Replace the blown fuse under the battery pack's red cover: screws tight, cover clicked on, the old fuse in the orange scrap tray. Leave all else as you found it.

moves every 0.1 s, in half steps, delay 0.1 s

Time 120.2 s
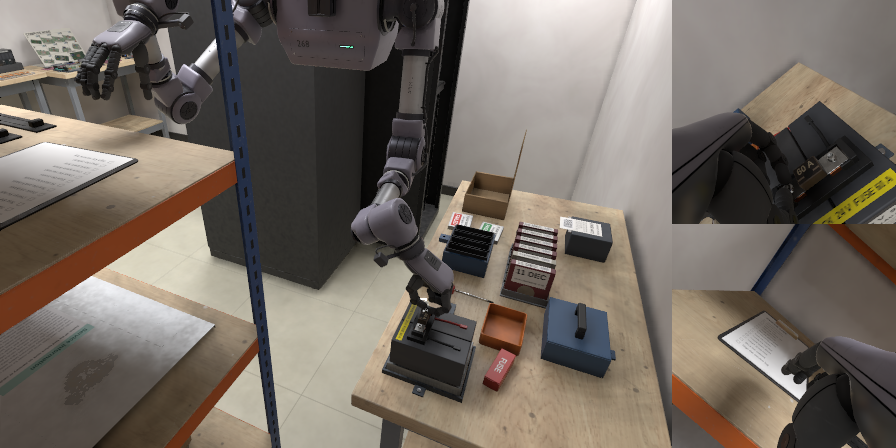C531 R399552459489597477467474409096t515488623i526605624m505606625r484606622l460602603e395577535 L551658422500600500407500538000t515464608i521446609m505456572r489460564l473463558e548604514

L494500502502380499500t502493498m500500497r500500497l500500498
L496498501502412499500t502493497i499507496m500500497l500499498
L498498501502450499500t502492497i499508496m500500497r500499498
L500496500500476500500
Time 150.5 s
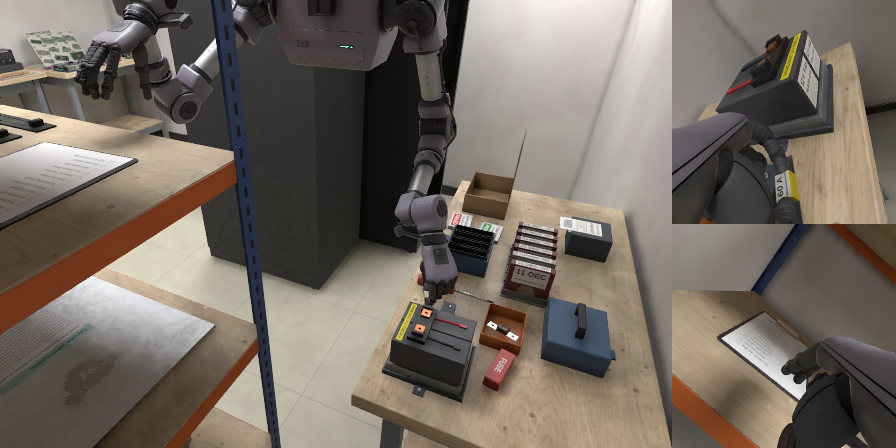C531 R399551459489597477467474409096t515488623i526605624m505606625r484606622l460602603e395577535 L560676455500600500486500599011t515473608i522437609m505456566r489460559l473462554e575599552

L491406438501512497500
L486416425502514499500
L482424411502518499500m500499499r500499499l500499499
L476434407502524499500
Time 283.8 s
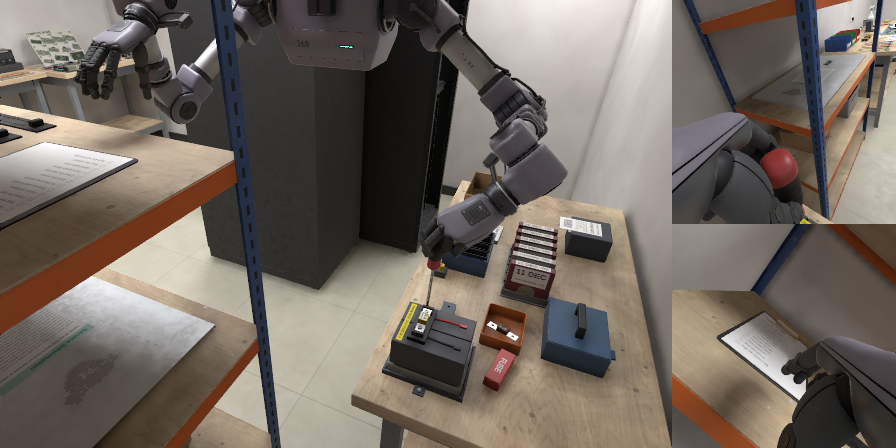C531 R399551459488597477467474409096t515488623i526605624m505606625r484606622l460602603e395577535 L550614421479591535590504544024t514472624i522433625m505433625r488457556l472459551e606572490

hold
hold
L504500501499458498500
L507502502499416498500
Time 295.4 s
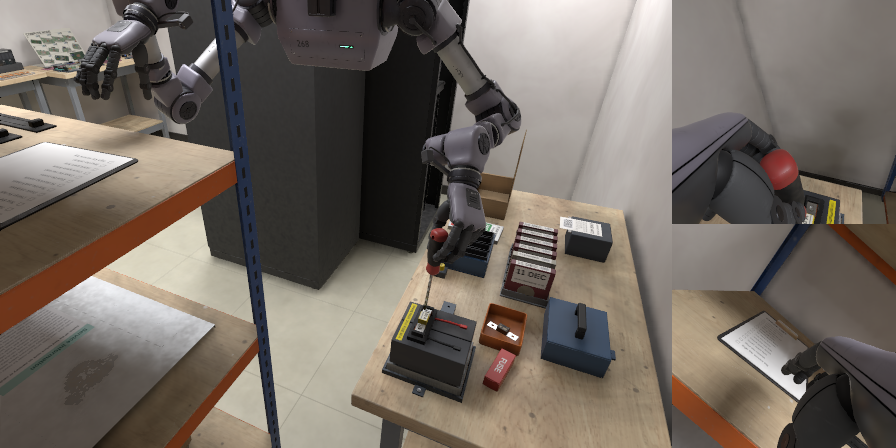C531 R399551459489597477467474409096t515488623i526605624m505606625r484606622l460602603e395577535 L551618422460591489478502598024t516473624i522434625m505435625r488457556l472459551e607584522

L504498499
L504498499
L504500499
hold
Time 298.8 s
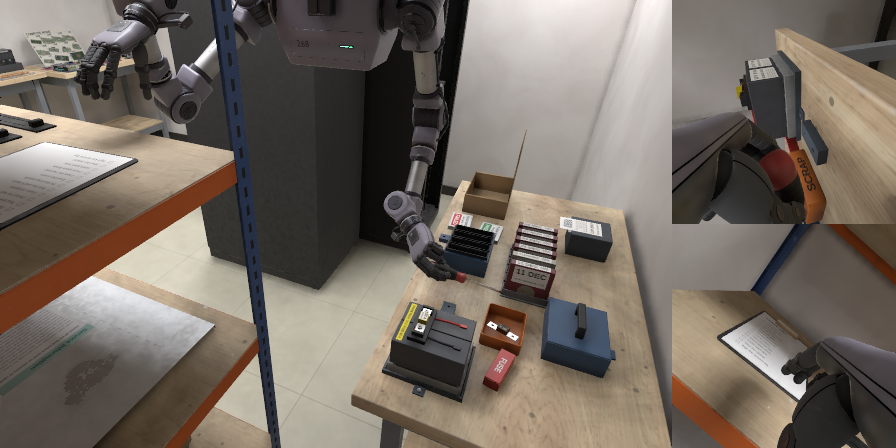C531 R399551459489597477467474409096t515488623i526605624m505606625r484606622l460602603e395577535 L572671472579549463540505591024t516473624i522434625m505435625r488457556l472459551e572594566

L483556518505508496500
L492542509
L499522503502502499500
hold
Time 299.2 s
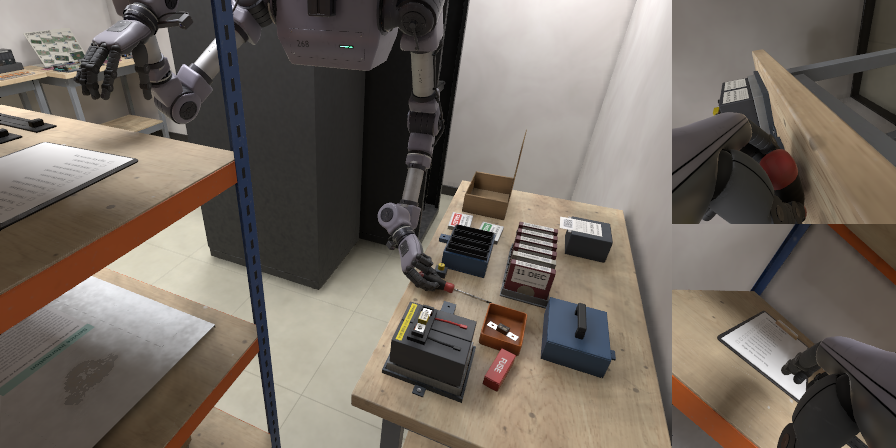C531 R399551459489597477467474409096t515488623i526605624m505606625r484606622l460602603e395577535 L568682476578548460545500589024t516473624i522434625m505435624r488457556l472459551e568597563

L502500499
hold
Lt503472490i499515495m500513494
Lt501490498i500505499m500505499
Lt500501500i500499500m500499500
hold
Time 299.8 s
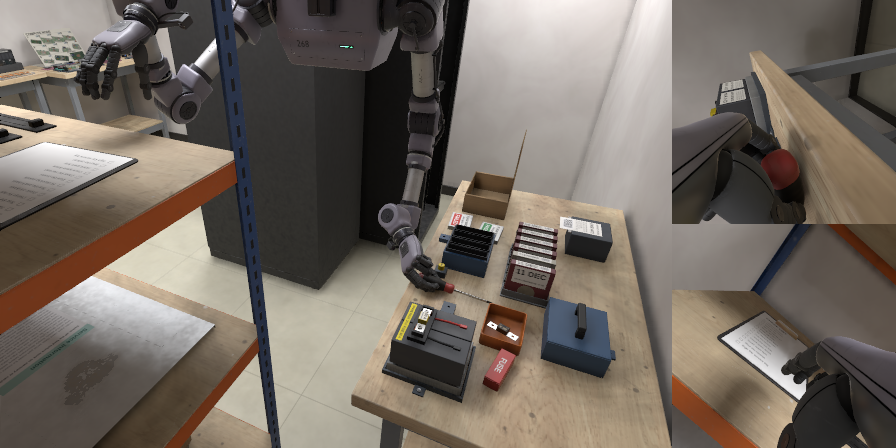C531 R399551459489597477467474409096t515488623i526605624m505606625r484606622l460602603e395577535 L568682476578548461545500589026t516475624i522434625m505435625r488457556l472459551e568597563

Li500499500m500499500
Lt500500499m500499500
Lt500502500i500497500m500497500
Lt500507500i501493500m500493500r500501503l500501502
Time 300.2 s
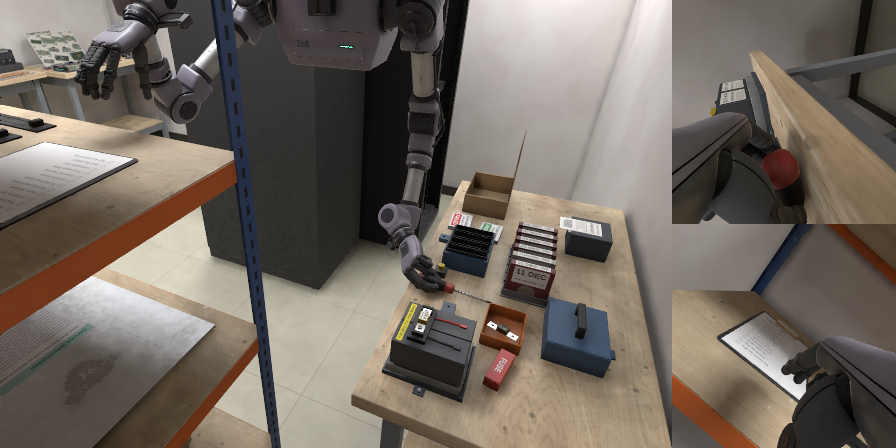C531 R399551459489597477467474409096t515488623i526605624m505606625r484606622l460602603e395577535 L568682476578548461545500589029t516476624i522432625m505433625r488457556l472459551e568597563

Lt499510500i501487500m500490500r500503506l501502505
Lt499507500i501491500m500493500r500503507l501503505
Lt499502500i500497500r500502506l500502506
Li500502500r500500504
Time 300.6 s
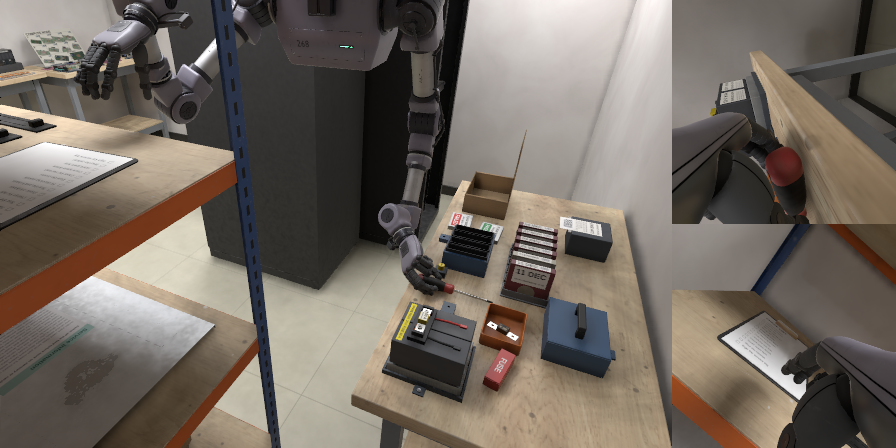C531 R399551459489597477467474409096t515488623i526605624m505606625r484606622l460602603e395577535 L568682476578548461545500589048t515485624i523420625m505423625r489460562l473462556e568597563

Lr500500503l500500503
L500496500
L500488500
L500472500
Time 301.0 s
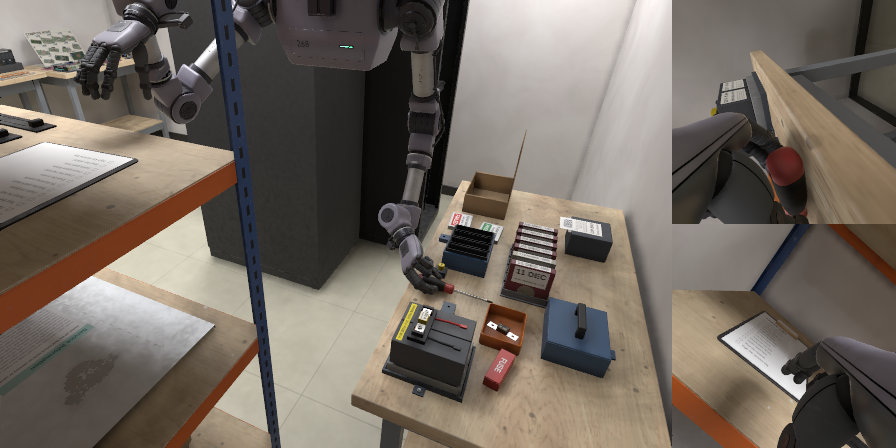C531 R399551459489597477467474409096t515488623i526605624m505606625r484606622l460602603e395577535 L568682476578548461545500589046t515484624i523423625m505423625r489460566l473463559e568597563

L500460500
L500454500
L500452500
L500448500501498504500
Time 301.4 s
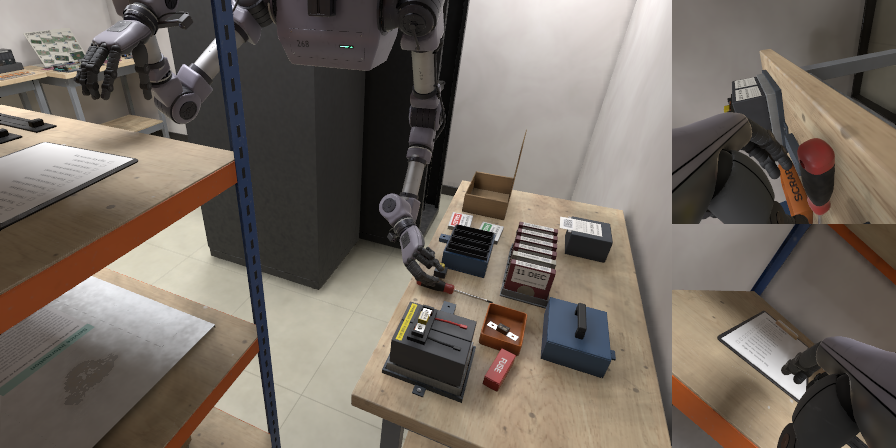C531 R399551459489597477467474409096t515488623i526605624m505606625r484606622l460602603e395577535 L568674476578549461545500589046t515484624i523423625m505423625r489460566l473462559e570594568

L502448499502498508500
L502482499506496511500
L502518499506496513500
L499526498503498510500
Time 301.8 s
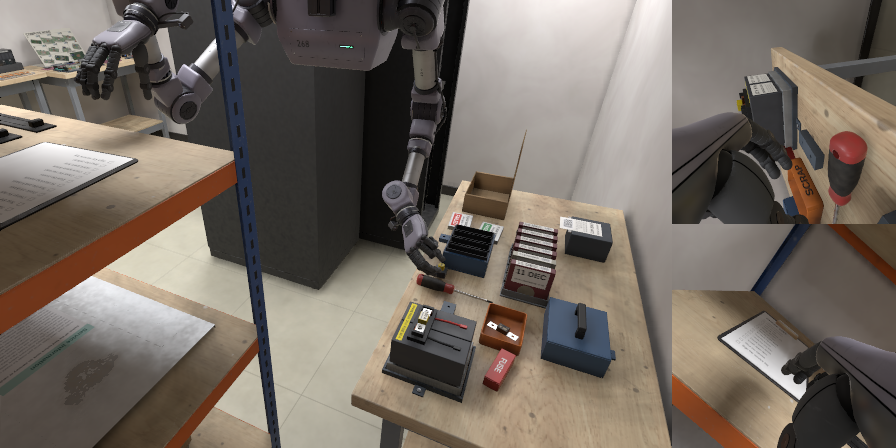C531 R399551459489597477467474409096t515488623i526605624m505606625r484606622l460602603e395577535 L569668476576554464543499590046t515484624i523423625m505423625r489460566l473462559e571591573

hold
hold
hold
hold
L497516503500498500500t500498500
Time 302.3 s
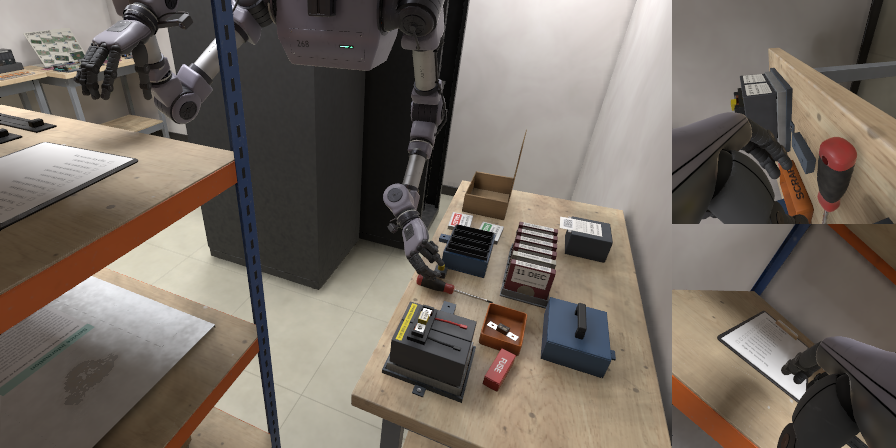C531 R399551459489597477467474409096t515488623i526605624m505606625r484606622l460602603e395577535 L568670476574557464543500590046t515484624i523423625m505423625r489460566l473462559e571592571

L495534504t501493499i500503500m500503500r500500499l500500499
L494546502500498500500t500498500i500501500m500501500r500500501l500500501
L498548501t500501500l500500501
L500540500r500500501l500500501
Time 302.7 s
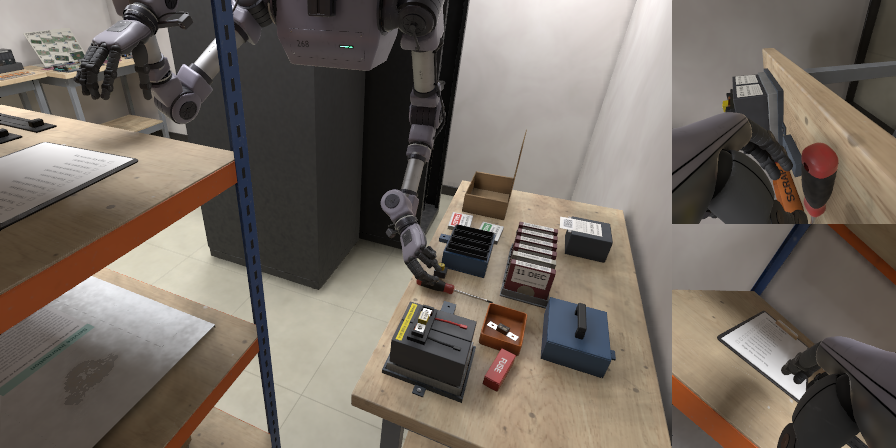C531 R399551459489597477467474409096t515488623i526605624m505606625r484606622l460602603e395577535 L568676476575557465542500591040t515480624i523424625m505425625r489460565l473463559e570594568

L502530499
L502516499
hold
hold
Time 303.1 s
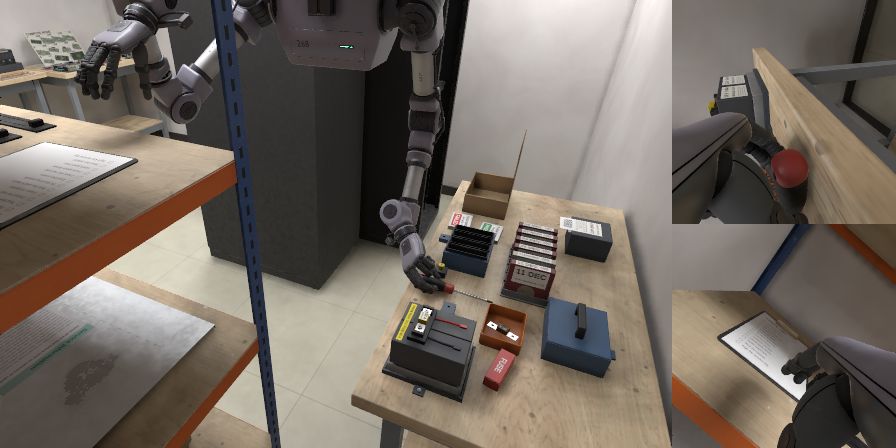C531 R399551459489597477467474409096t515488623i526605624m505606625r484606622l460602603e395577535 L568682476575557465542500591044t515483624i523424625m505424625r489460566l473463560e569596564

hold
Lt500497500i500503500m500503500
Lt500495500i500505500m500504500
Lm500504500
Lt500496500i500504500m500504500
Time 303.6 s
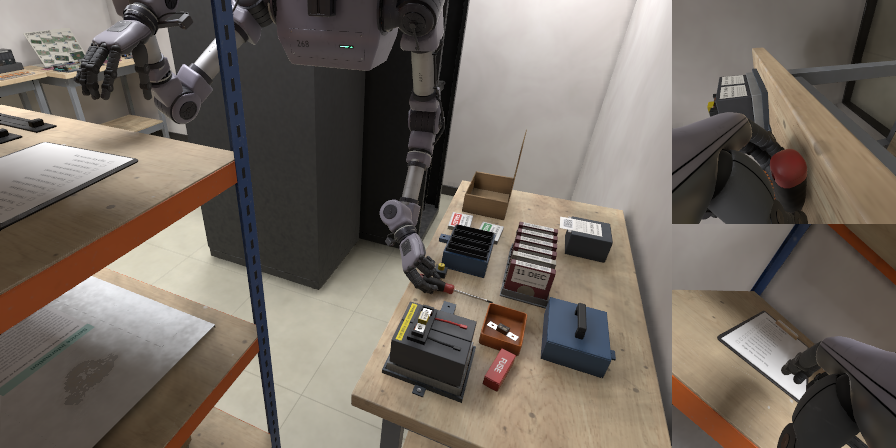C531 R399551459489597477467474409096t515488623i526605624m505606625r484606622l460602603e395577535 L568682476575557465542500591037t515480624i523427625m505427625r489460566l473463560e569596564

Lt500496500i500504500m500504500
Li500504500m500504500
Lt500496500i500504500m500504500
Lt500501500i500499500m500504500
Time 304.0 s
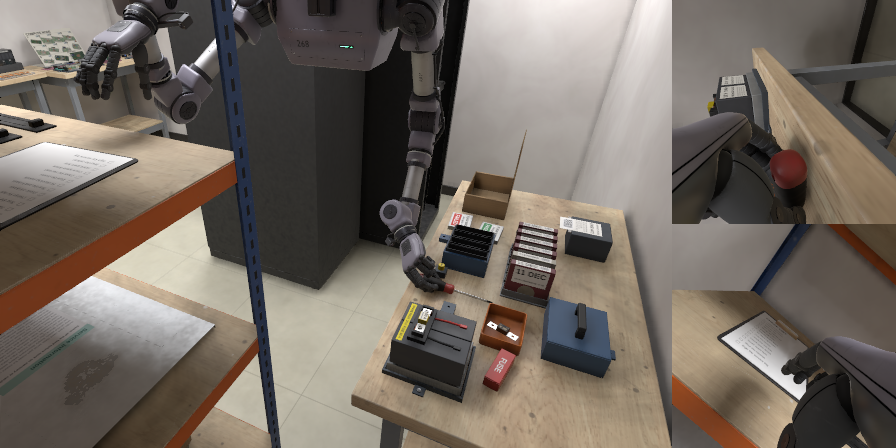C531 R399551459489597477467474409096t515488623i526605624m505606625r484606622l460602603e395577535 L568682476575557465542500591030t515476624i522431625m505432625r489460566l473463560e569596564

Li500499500m500504500
Lt501491498i500504499m500502499r500500499l500500499
Lt502476493i499512497m500508496r500500497l500500497
Lt502474492i499513497m500509496
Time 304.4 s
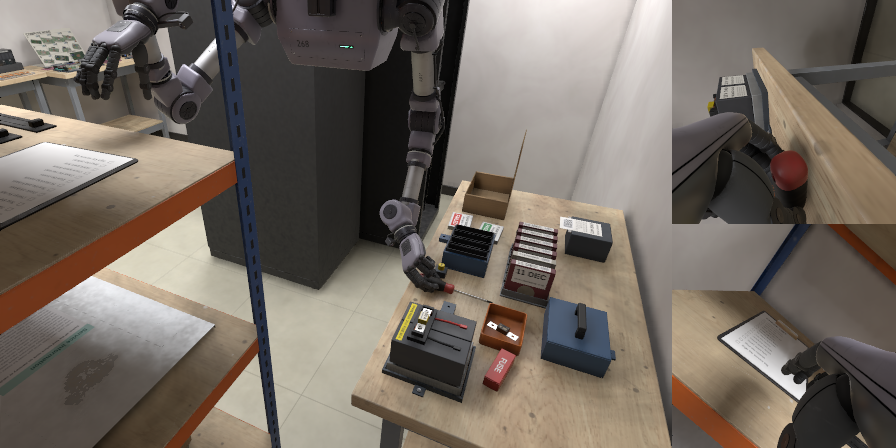C531 R399551459489597477467474409096t515488623i526605624m505606625r484606622l460602603e395577535 L568682476575557465542500591028t515476624i522432625m505433625r489460566l473462560e569596564

L503486495499498503500t502475492i499513496m500511495r500500497
L508458487497494505500t503474491i499514496m500513495r500500497l500500498
L522434470494490508500t503473491i499515496r500500497l500500498
L535420453488484514500t503471490i499516496m500514495r500500497l500500498
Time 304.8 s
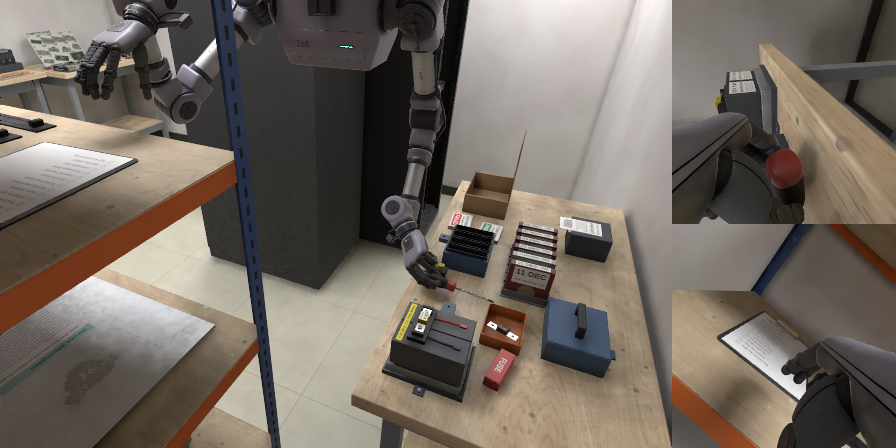C531 R399551459489597477467474409096t515488623i526605624m505606625r484606622l460602603e395577535 L569677475574559467539502592026t515474624i522432625m505434625r489460562l473462556e570595566

L545416437483478520500t504468487i499517494m500516493r500500497l500500498
L547418430483476524500t504464485i498519493m500517492l500500498
L544420427481476527500r500499497l500499498
L543420425481474531500l500499498
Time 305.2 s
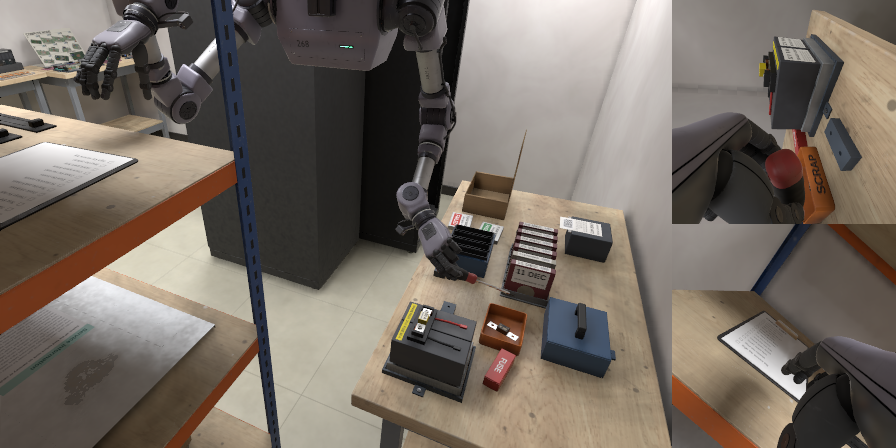C531 R399551459489597477467474409096t515488623i526605624m505606625r484606622l460602603e395577535 L578661462569567471524517596025t515473624i522433625m505434625r489460559l473462554e577593565

L539422424480474536500t505464485l500499498
L534420417479474540500r500499499
L526420416482476543500
L513422418484480549500r500498499l500499499
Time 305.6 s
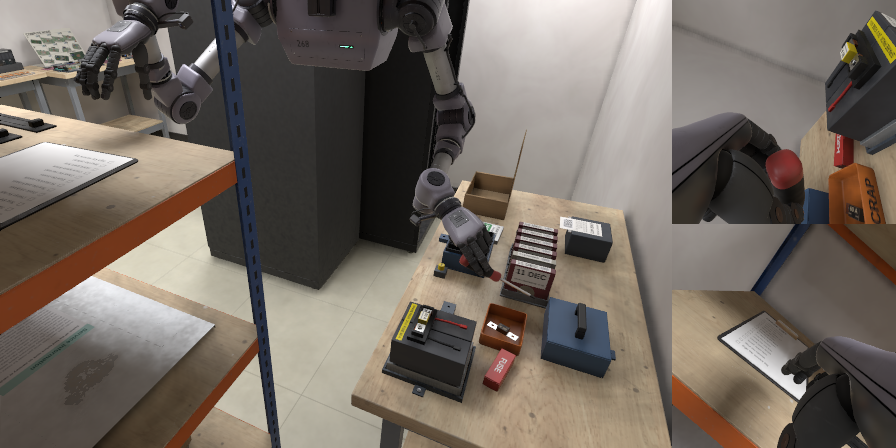C531 R399551459489597477467474409096t515488623i526605624m505606625r484606622l460602603e395577535 L585645446553580472499533594025t514473624i522433625m505434625r488459556l473461552e589592556

L501420418484482556500
L488422422487486559500
L468422428492490561500
L453428438499496561500
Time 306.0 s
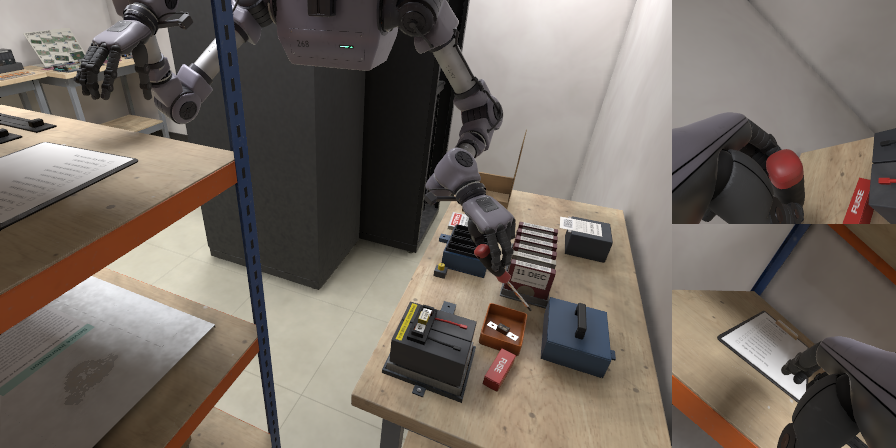C531 R399551459489597477467474409096t515488623i526605624m505606625r484606622l460602603e395577535 L583629429520593469474536590025t514473624i522433625m505434625r488457556l472460551e603587541

L435432449503502562500
L423438462506506559500
L416450481511510555500
L414462494513514548500
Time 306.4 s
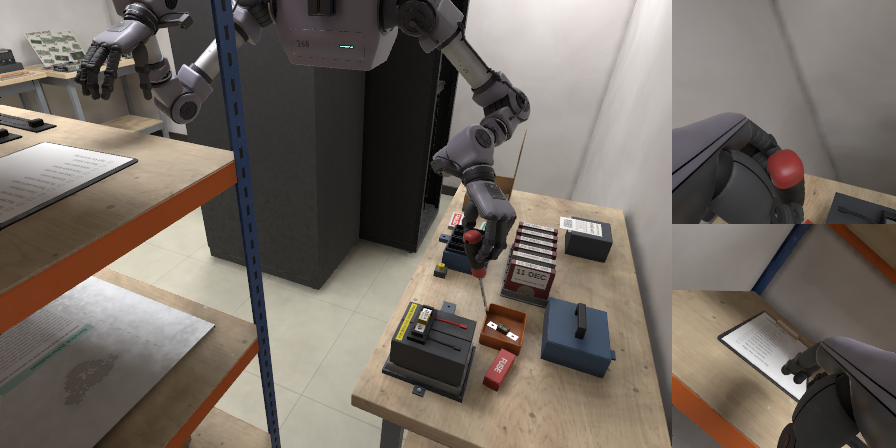C531 R399551459489597477467474409096t515488623i526605624m505606625r484606622l460602603e395577535 L567616420479594472463519591025t514473624i522433625m505434625r488457556l472460551e613578526

L425480503512514538500
L444498508510512526500
L465508507507508517500
hold
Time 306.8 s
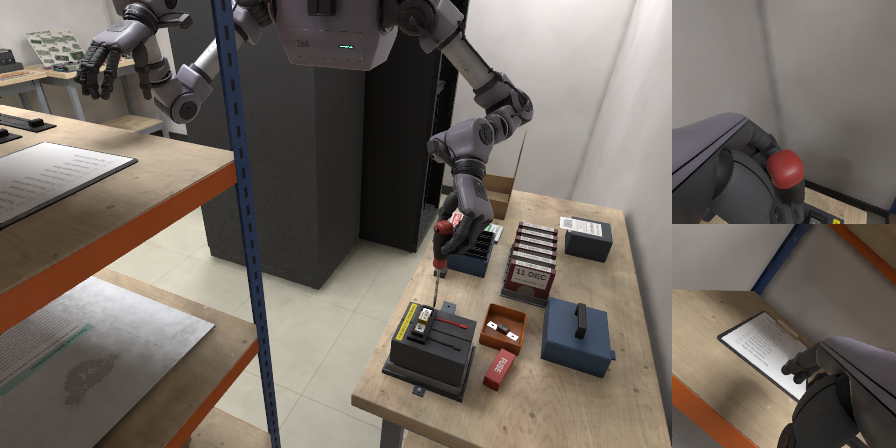C531 R399551459489597477467474409096t515488623i526605624m505606625r484606622l460602603e395577535 L552613421455587483469503595025t514473624i522433625m505434625r488457556l472460551e613578521

hold
hold
hold
hold
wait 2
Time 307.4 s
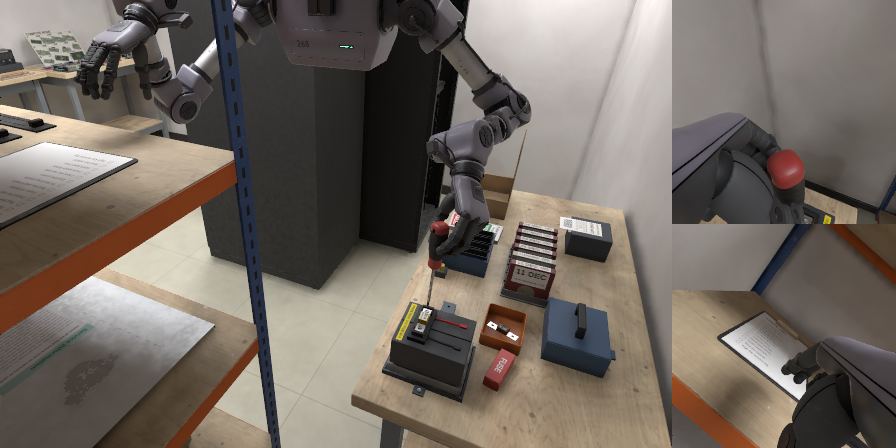C531 R399551459489597477467474409096t515488623i526605624m505606625r484606622l460602603e395577535 L551613421453587484469501595025t514473624i522433625m505434625r488457556l472460551e612579521

L503502501
hold
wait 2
L499506503504502499500
L497512503506502498500
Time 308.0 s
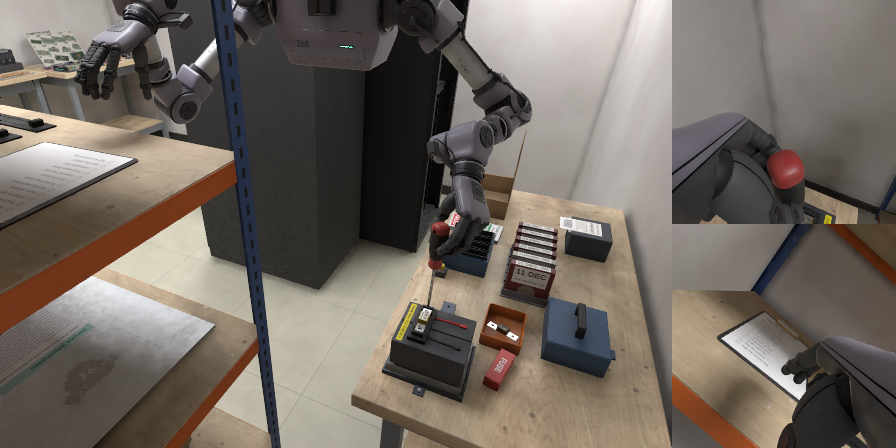C531 R399551459489597477467474409096t515488623i526605624m505606625r484606622l460602603e395577535 L552613421453587483469501595025t514473624i522433625m505434625r488457556l472460551e613579522

L497514503504502499500
L500512500502504499500
L502510499
L502508499500504500500
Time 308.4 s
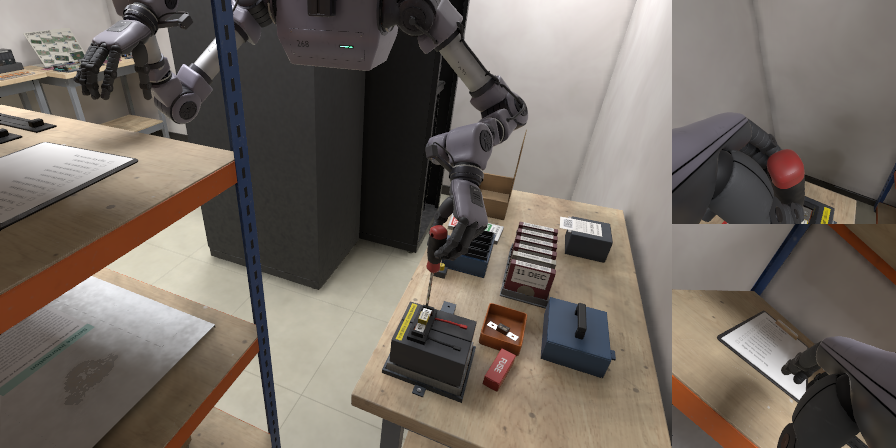C531 R399551459489597477467474409096t515488623i526605624m505606625r484606622l460602603e395577535 L551616422453587487471499596025t514473624i522433625m505434625r488457556l472460551e611580522

L500506500500506500500
L500506500500506500500
L499506498500506500500
L500508500500510500500
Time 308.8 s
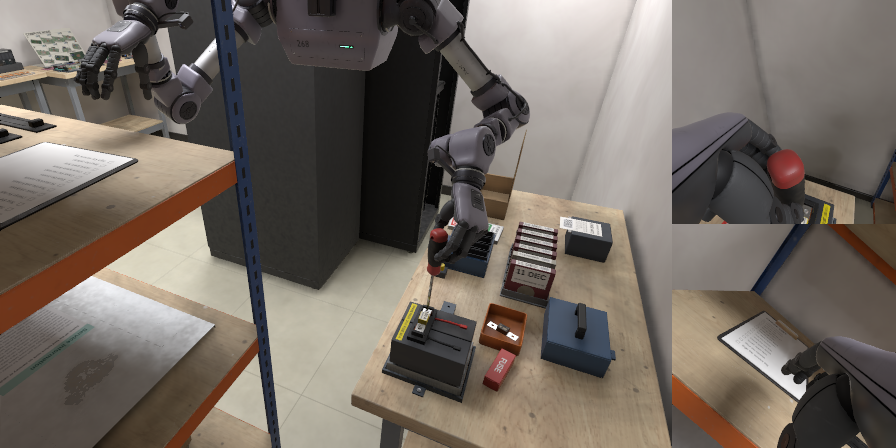C531 R399551459489597477467474409096t515488623i526605624m505606625r484606622l460602603e395577535 L551618422453588489475499597025t514473624i522433625m505434625r488457556l472460551e611580522

L501506497500516500500t506464485m500517492l500499500
L501506497500518500500
L502504499500514500500
L501504502
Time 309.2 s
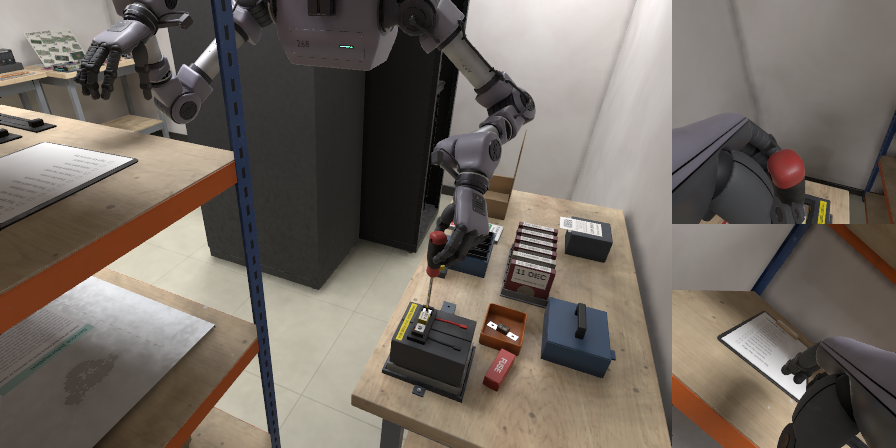C531 R399551459489597477467474409096t515488623i526605624m505606625r484606622l460602603e395577535 L551619421452587493485499599025t516473624i522433625m505434624r488457556l472460551e614577520

hold
hold
L499504498502530499500
L499506496502558499500
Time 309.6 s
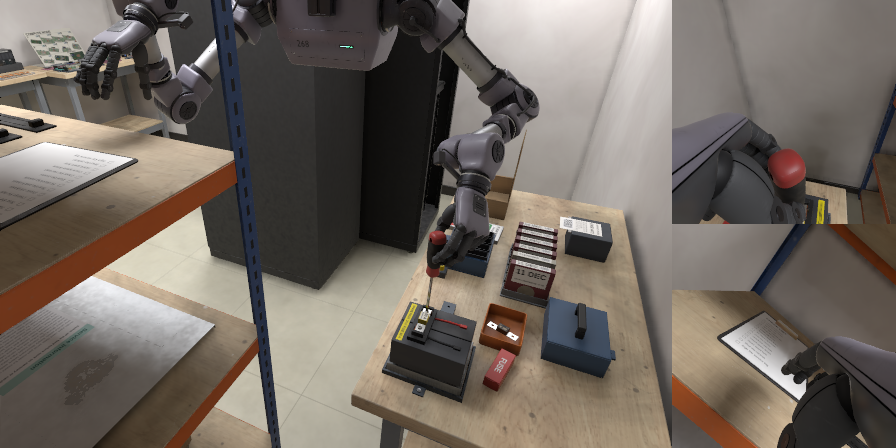C531 R399551459489597477467474409096t515488623i526605624m505606625r484606622l460602603e395577535 L551619422452587494487499599025t516474624i522433625m505435624r488457556l472460551e615575519

L504506492501572497500
L501506496502572499500
L501506496502576499500
L497504499500576500500t501463484m500515494
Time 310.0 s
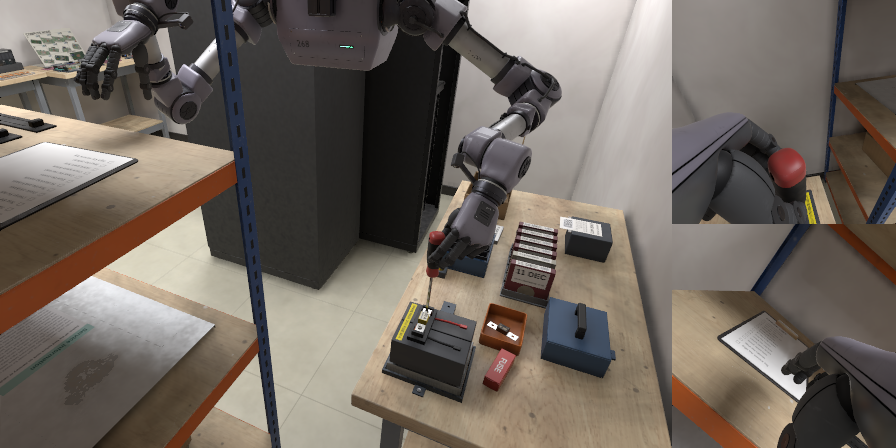C531 R399551459489597477467474409096t515488623i526605624m505606625r484606622l460602603e395577535 L551619421455588516532499595025t518474624i522433624m505435623r488457556l472460551e621564507

L494504500500576500500
L494504500503572501500
L494504502503548501500
hold
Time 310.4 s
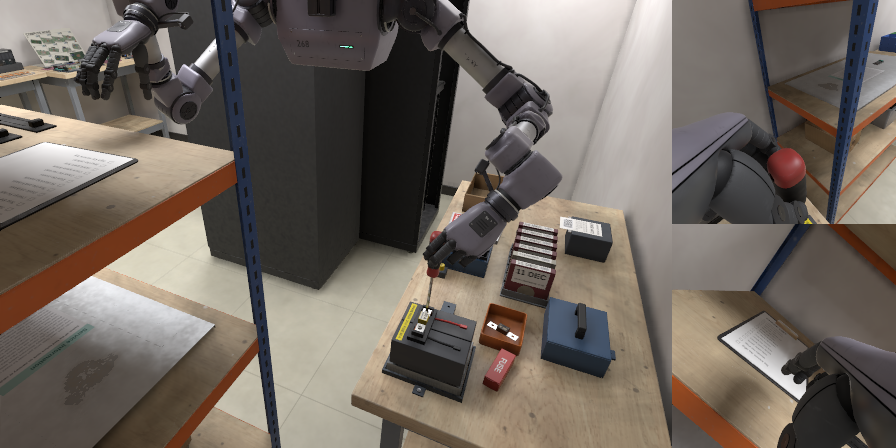C531 R399551459489597477467474409096t515488623i526605624m505606625r484606622l460602603e395577535 L551619421469588536575499567025t518474624i522433624m505435624r488457556l472460551e610571495

L501502504501506497500t499463484
hold
L499504503
hold
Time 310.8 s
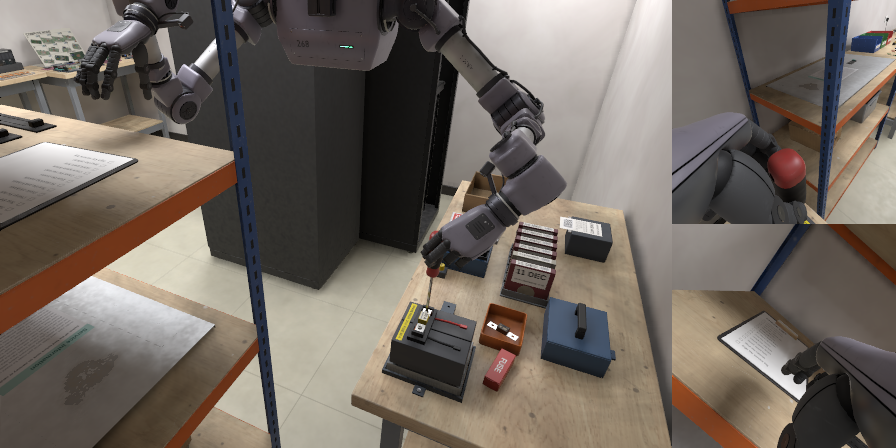C531 R399551459489597477467474409096t515488623i526605624m505606625r484606622l460602603e395577535 L551619421472588539580499560025t517474624i522433624m505435624r488457556l472460551e607573493

hold
L501500504500484500500
L504498505500468500500
L504496505500466500500
L501494502500472500500
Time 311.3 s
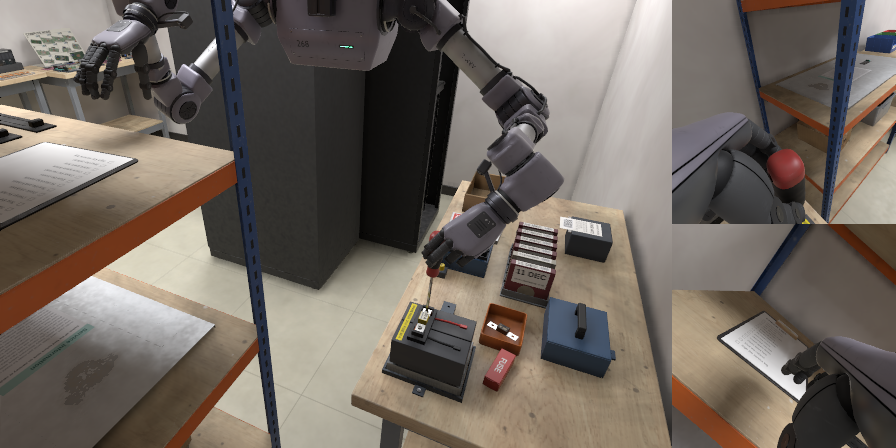C531 R399551459489597477467475409096t515488623i526605624m505606625r484606622l460602603e395577535 L551619421468588536573499569025t515474624i522433624m505434624r488457556l472460551e611570496

L498494501500476500500
L501492502500478500500
L501488502501486502500
L500480500
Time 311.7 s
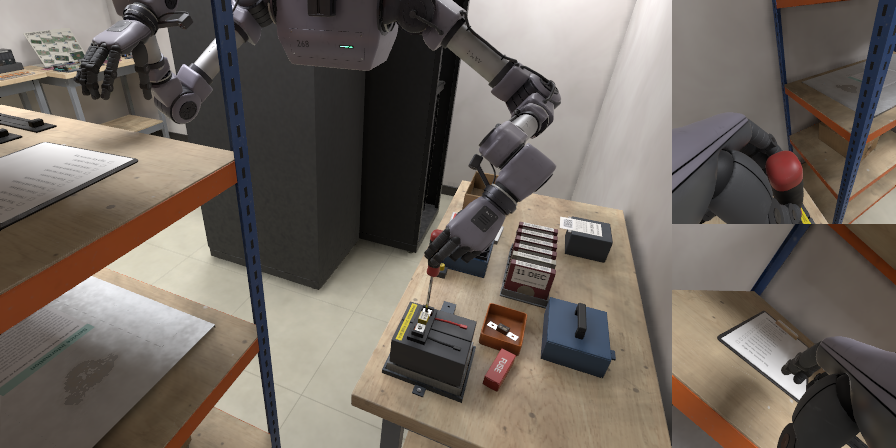C531 R399551459489597477467474409096t515488623i526605624m505606625r484606622l460602603e395577535 L551618421462588529559499581025t512473624i522433625m505433625r488457556l472460551e618565500

L499474498
L500474500t507465485i499518494m500518492
L500482500
L500492500
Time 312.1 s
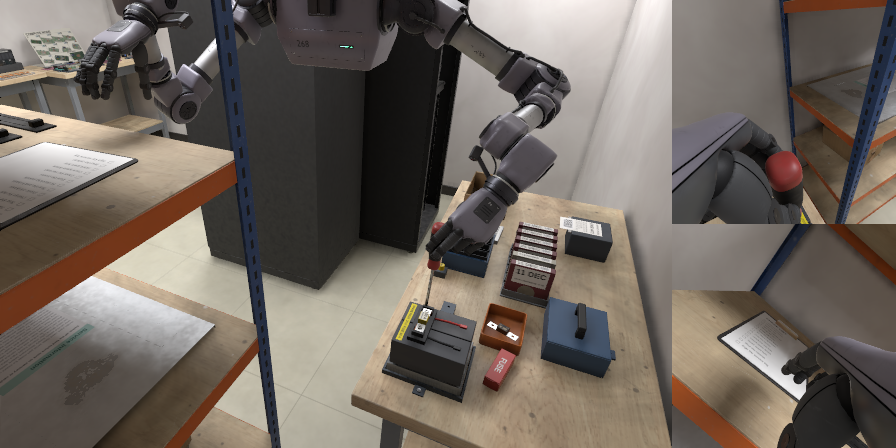C531 R399551459489597477467474409096t515488623i526605624m505606625r484606622l460602603e395577535 L551613421461587528557499582025t511473624i522433625m505433625r488457556l472460551e621559499

hold
hold
L524508488497490490500t507464485
L550520478493482479500
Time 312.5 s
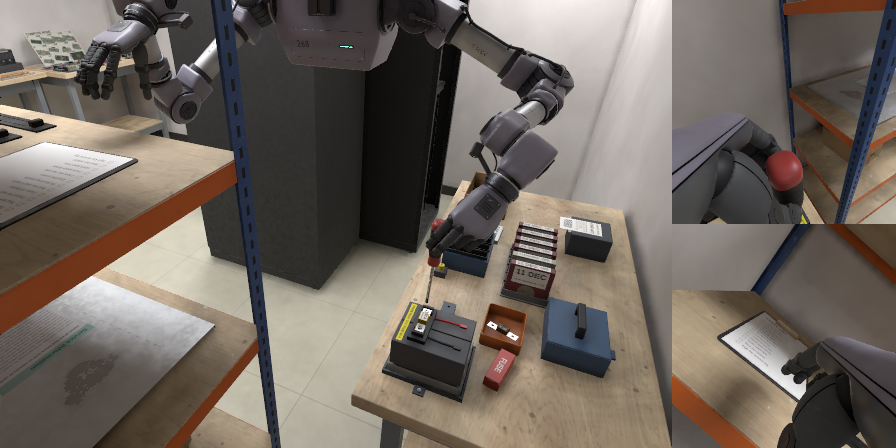C531 R399551459489597477467474409096t515488623i526605624m505606625r484606622l460602603e395577535 L551612421461587529557499582025t512473624i522433625m505433625r488457556l472460551e621558499

L570538475491476471500
L577552479490472468500
L584560488489470466500
L582558495489472466500
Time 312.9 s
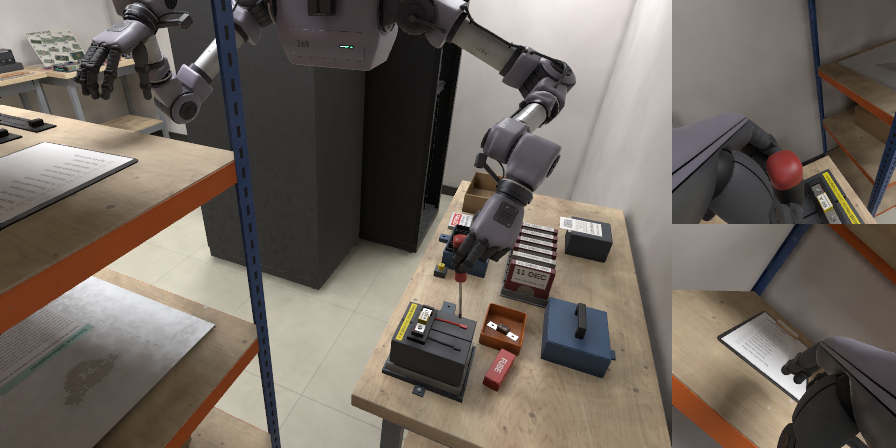C531 R399551459489597477467474409096t515488623i526605624m505606625r484606622l460602603e395577535 L564619416474595518542494590025t513473624i522433625m505433625r488457556l472460551e623557502

L579556504490472463500
L578556513490474463500
L574554522490476461500t507464485
L571552532491478459500
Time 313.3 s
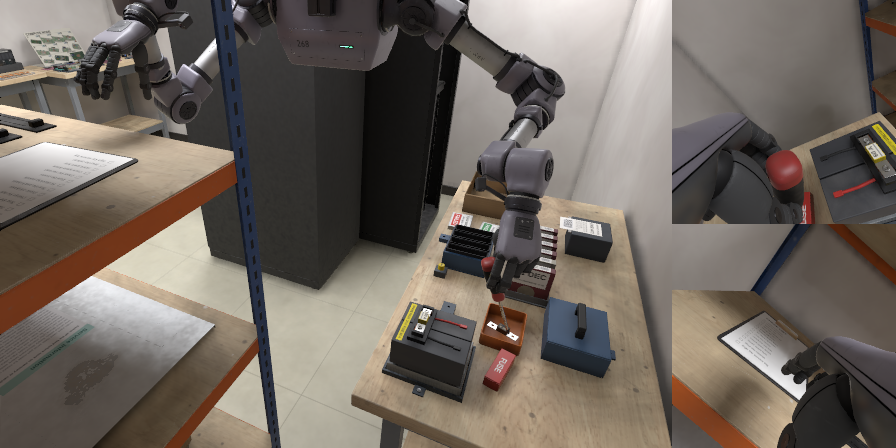C531 R399551459489597477467474409096t515488623i526605624m505606625r484606622l460602603e395577535 L582631416495600508522493597025t513473624i522433625m505433625r488457556l472460551e622563509

L561548539491480459500
L557546547491482459500
L547544554491486459500
L537540562490490457500
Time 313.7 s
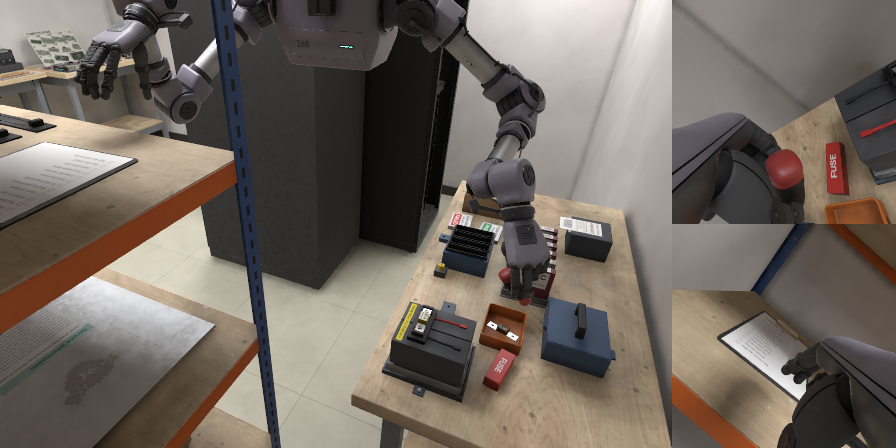C531 R399551459489597477467474409096t515488623i526605624m505606625r484606622l460602603e395577535 L596641423523597503506496600025t515473624i522433625m505434625r488457556l472460551e617573520

L521538567491494459500
L509536567492498461500
L497534568492504461500
L483534571494508462500
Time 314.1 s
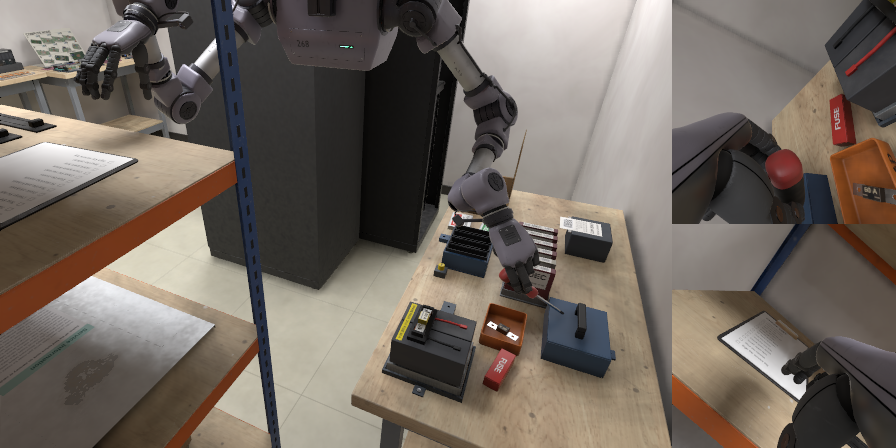C531 R399551459489597477467474409096t515488623i526605624m505606625r484606622l460602603e395577535 L603648436549587498501502600025t515473624i522433625m505434625r488457556l472460551e607584535

L470534569495510466500
L457536569494514468500
L446538568495518472500
L439542570498520473500
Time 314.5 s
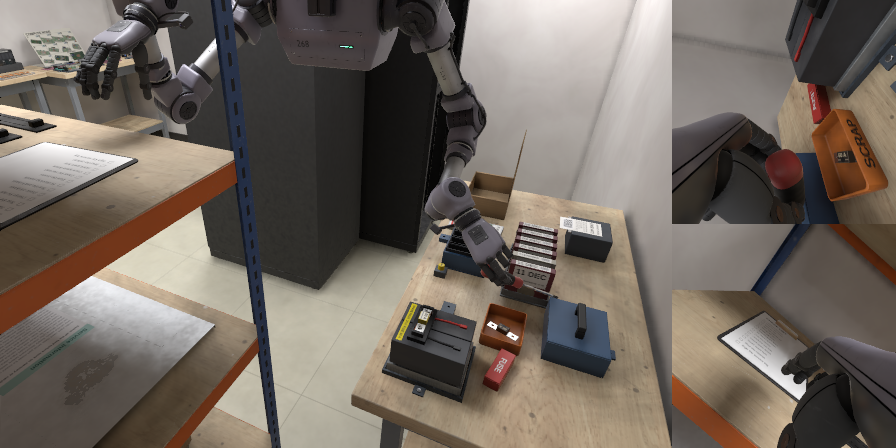C531 R399551459489597477467474409096t515488623i526605624m505606625r484606622l460602603e395577535 L598655450569572490509505599025t515473624i522433625m505434624r488457556l472460551e592592550

L433544566500520479500
L428550563500522481500
L425556562500524485500
L429560559501524489500
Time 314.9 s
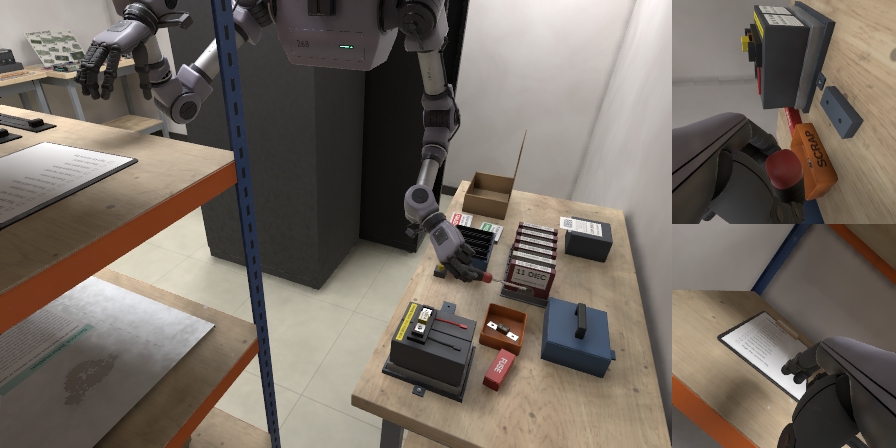C531 R399551459489597477467474409096t515488623i526605624m505606625r484606622l460602603e395577535 L584664464578559479524503597025t515473624i522433625m505434624r488457556l472460551e578594563

L437564552501520491500
L451564537502516493500
L471554520501510497500
L488542508500506500500
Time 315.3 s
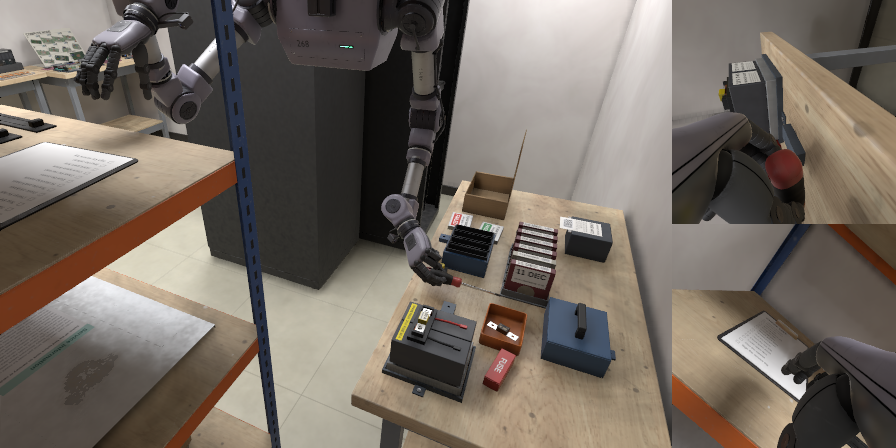C531 R399551459489597477467474409096t515488623i526605624m505606625r484606622l460602603e395577535 L570677475578553468538500593025t515473624i522433625m505434624r488457556l472460551e569595566

L497522503
L500508500
hold
hold
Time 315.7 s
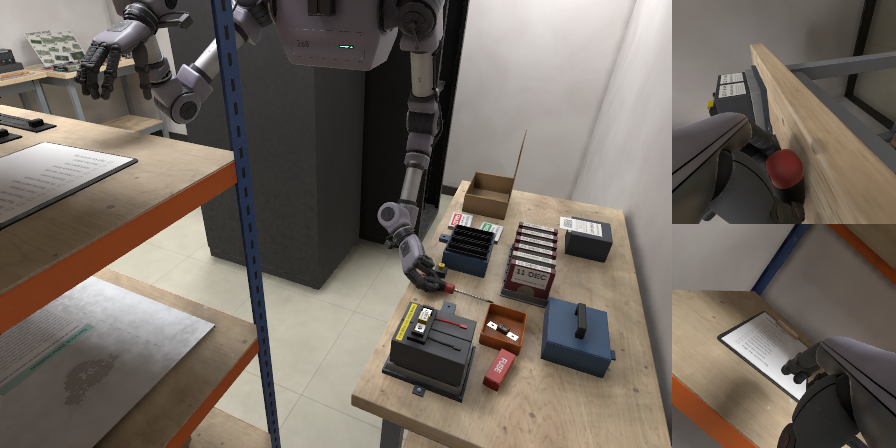C531 R399551459489597477467474409096t515488623i526605624m505606625r484606622l460602603e395577535 L568683476577553466540500592025t515473624i522433625m505434624r488457556l472460551e567597563

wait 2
Lt502481495i499510498m500509497
Lt499500500i500501500m500501500
Lt500501500i500499500m500499500
hold
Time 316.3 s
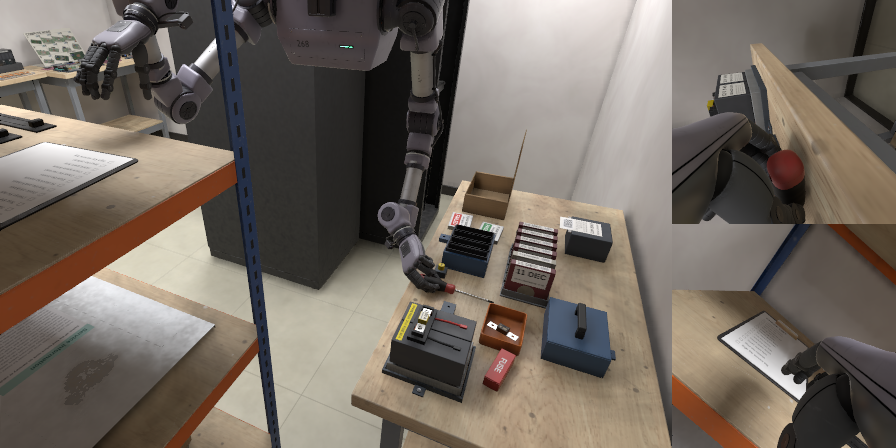C531 R399551459489597477467474409096t515488623i526605624m505606625r484606622l460602603e395577535 L568682476577553466540500592028t515475624i522432625m505434625r488457556l472460551e567597563

Lt501499500i500499500m500499500
Lt500500499i500499500m500499500
Lt500504500i500495500m500495500
Lt500509500i501490500m500490500r500502505l500502504
Li501490500r500501505l500501504
